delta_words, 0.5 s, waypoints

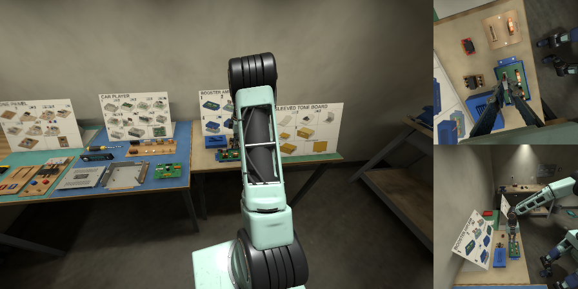R 109 585 608, 0 100 0, 9 0 -100, 11. Base. Head -14 44. Camera 665, 0 69 72, 100 0 0

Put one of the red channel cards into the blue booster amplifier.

R left 2 down 14 tipaway 0 close 11 B500500500 E499500
